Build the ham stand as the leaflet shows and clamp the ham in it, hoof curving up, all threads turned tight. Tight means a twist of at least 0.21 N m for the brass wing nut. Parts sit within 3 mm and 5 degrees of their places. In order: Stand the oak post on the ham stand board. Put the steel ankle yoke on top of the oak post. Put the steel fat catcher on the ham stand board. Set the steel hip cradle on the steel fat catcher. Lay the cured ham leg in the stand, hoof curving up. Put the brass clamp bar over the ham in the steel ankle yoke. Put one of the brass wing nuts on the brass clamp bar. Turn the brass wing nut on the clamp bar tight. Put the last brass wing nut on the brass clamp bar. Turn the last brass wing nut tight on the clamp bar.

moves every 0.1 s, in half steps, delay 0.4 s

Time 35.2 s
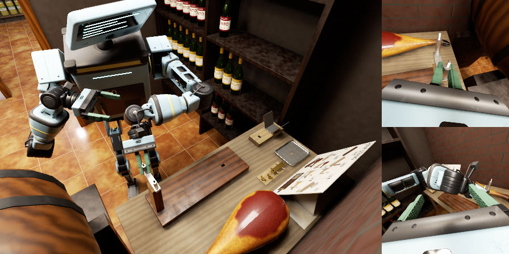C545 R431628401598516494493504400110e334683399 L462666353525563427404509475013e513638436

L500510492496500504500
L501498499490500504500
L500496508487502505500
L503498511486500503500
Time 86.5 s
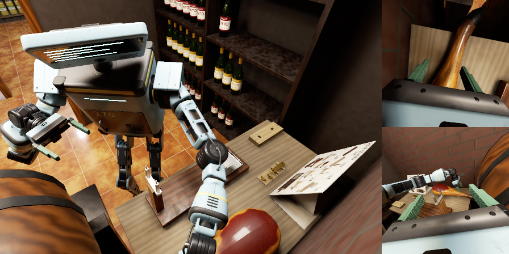C545 R409629357588516455454504412110e319684393 L498714279481596480446507584075e521655367

L466552511505510493500
L469552510505510493500
L476550506
L487542502501502498500e485514495
L492536497e486512493
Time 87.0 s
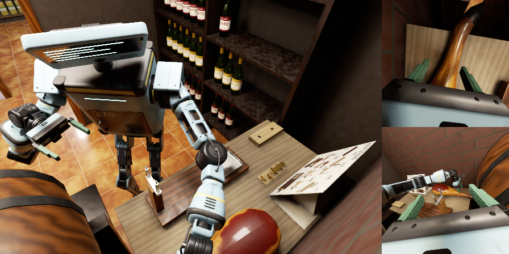C545 R409630357588516455453504412110e319684393 L495719280483597482450507586075e518658366

L494534494
L494528494
L495528496
L496518499
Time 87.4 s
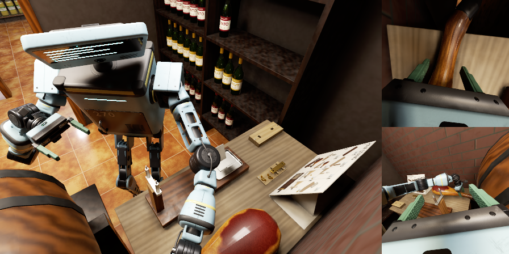C545 R409630357588516455453504412110e319684393 L490729282485598485453507588075e513661364

hold
hold
L500504500500502500460
L500504500500502500460
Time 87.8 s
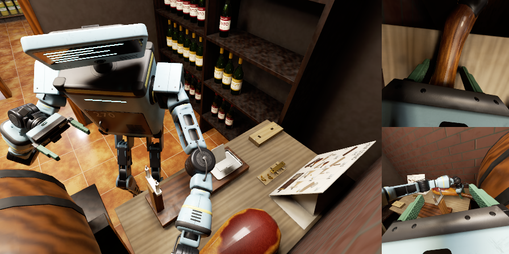C545 R409629357588516455454504412110e319684393 L489735281485598485453507588075e509663363

L501502498498500499460
L503502497498498499460
L503502499498500499490
L503502499498500499490
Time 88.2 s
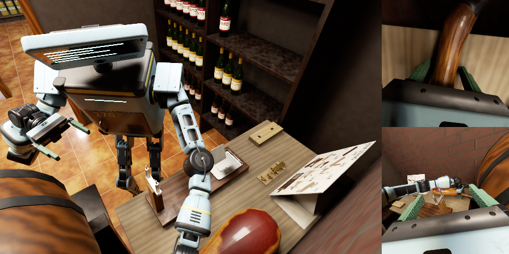C545 R409629357588516455453504412110e319684393 L489735281484598485454506589057e508663363

L501502498498500499490
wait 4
L501486504496502505500
L498470510495504509500
L501452515493504512500
L502444518493504514500
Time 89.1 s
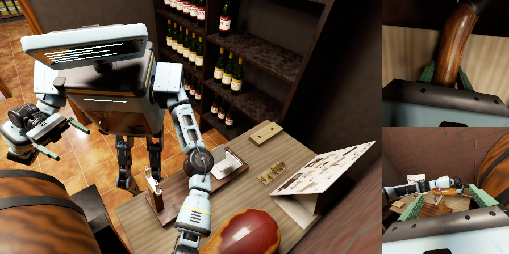C545 R409629357588516455453504412110e319684393 L489735281484598485454506589047e509663363

L503442520493506514500
L505444521493504512500
L510440520493504512500
L511436523493504514500
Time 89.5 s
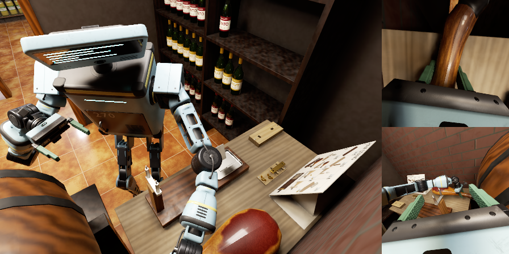C545 R409629357588516455454504412110e319684392 L488728284474595481457506590048e519663368

L516426525493504512500
L520426528494504511500
L526426529495504507500
L530424530496504505500
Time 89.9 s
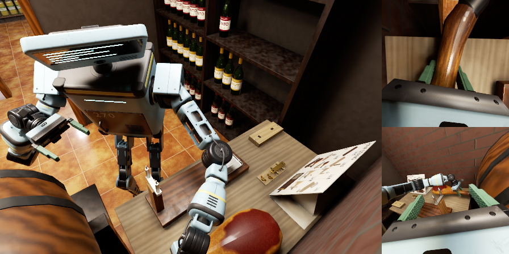C545 R409630356588516455453504412110e319684392 L487719287464591479460506592048e529661374

L535424534496504505500
L538424535494506504500
L542424537495506502500
L546424538495506502500
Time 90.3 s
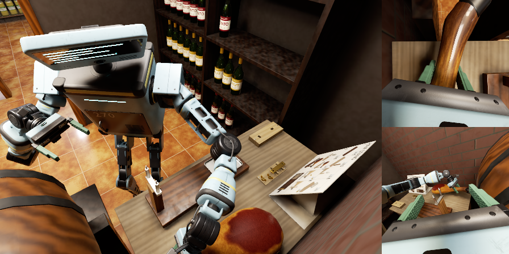C545 R409630356588516455454504412110e319684393 L489705293456587478464505593048e537657379

L541414538494508504500
L540414542496510505500
L540418549497514503500
L542424556495516502500
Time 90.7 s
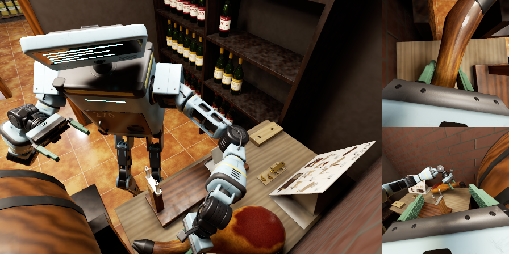C545 R409630356588516455454504411110e319684392 L496692301451585479467505594048e545652387

L537434567496522501500
L533446578497528497500
L531458586496530494500
L529466589496532492500
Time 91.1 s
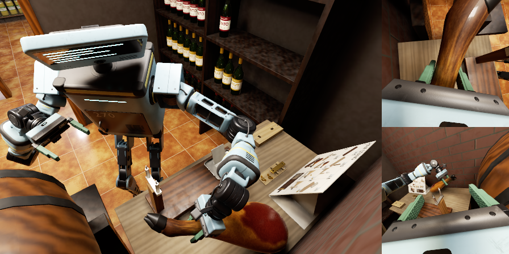C545 R409629357588516455454504412110e319684393 L503677312445582484477504597047e552646394

L530474592496534488500
L530482592497536486500
L533488591495536485500
L534490589496536488500
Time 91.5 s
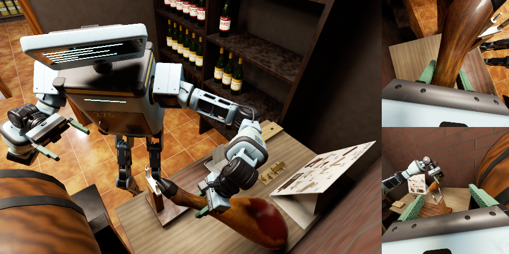C545 R409630357588516455454504412110e319684393 L507670328444583494495504600047e558640405

L541490587496536492500
L544490584497536497500
L550490580496536499500
L551490576498534499500e503462563
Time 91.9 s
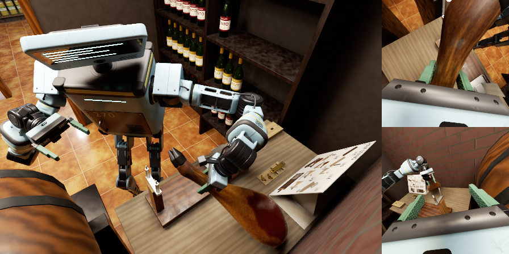C545 R409630357588516455454504412110e319684393 L511669348452587507521504598047e562633417

L554490569498532499500
L557490565500532500500
L559490560500532500500
L561490556500530500500
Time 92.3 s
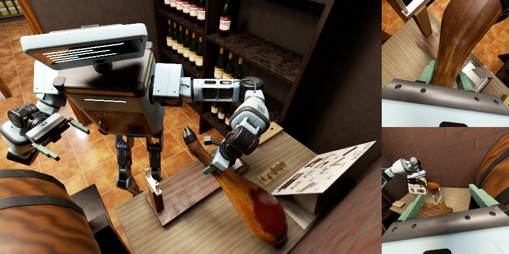C545 R409629357588516455454504411110e319684393 L520668366455588518545505589047e564624431

L561490550500528500500
L561492543500528500500
L557492538500524500500
L547492530500520500500
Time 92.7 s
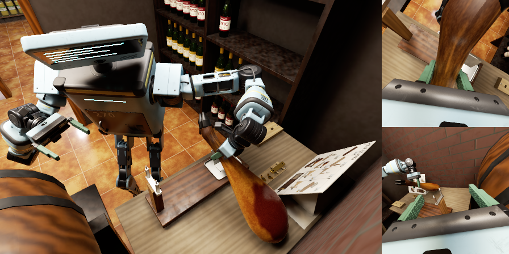C545 R409629357588516455454504412110e319684393 L530667381460587528565505576047e563618442

L529492515
L513494500500504500500
hold
hold
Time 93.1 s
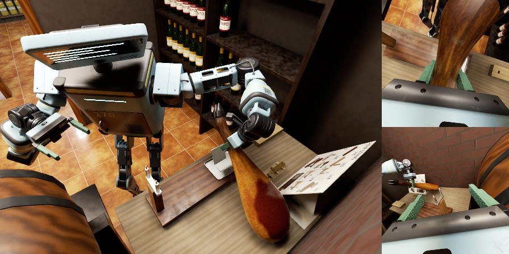C545 R409629357588516455454503412110e319684393 L541667390465587535578505563047e562614448

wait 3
L506494494e502510501
Le504522499
Le506530500
Le506530500
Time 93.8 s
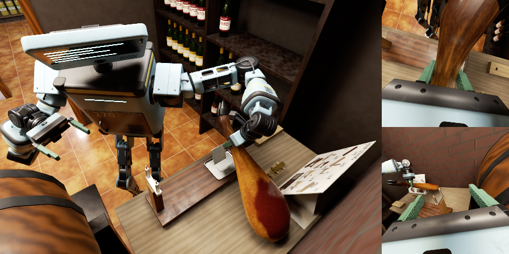C545 R409629357588516455453503412110e319684393 L542667391466587536579505561047e562614448

Le505530498
Le504528495
L505496493499498497500e503528497
Le503528497
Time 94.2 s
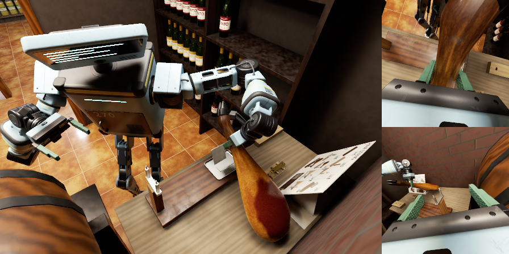C545 R409629357588516455454503412110e319684393 L542667391466587536579505561047e563619448

hold
hold
hold
R501496498
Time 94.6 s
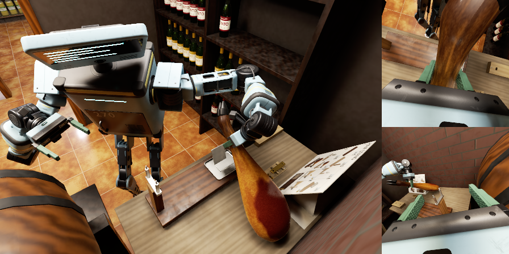C545 R409629357588516455453504412110e319684393 L542667391466587536579505561047e563625448

R502486501e499484504 L505498493e503498497
R502474501498500499500e496472511 Le503488497
R502470501e494464517 L507496492e505478498
R499478497e495468519 L505494491e504476499
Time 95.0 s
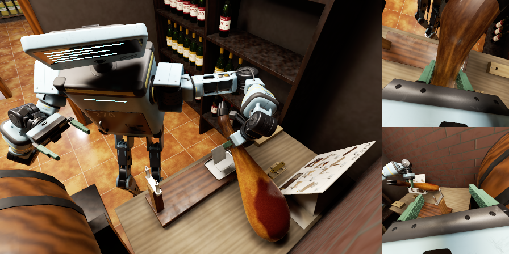C545 R409629357588516455454503412110e319684392 L542667391466587536579505561047e563626448

R499484496e496476518 Le503482499
R500496494502500501500e497488514 L505494493
R499504496
R501504498 L505496493498500499500
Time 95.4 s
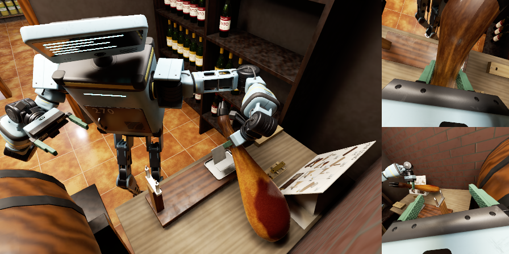C545 R409622358588516454454503411110e318677395 L542667391466587536579505561047e564622448

hold
hold
hold
B500500501
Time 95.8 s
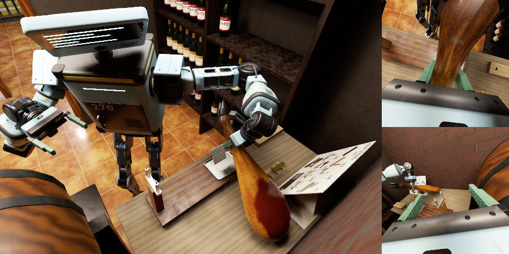C545 R409623357588516455454503412110e318676397 L542667391466587536579505561047e564621448

L502494490 B500501501
L500494489 B499502502
L497494486498500499500 B498503503
L495494483 B498503504
L494494483498500499500 B498504504
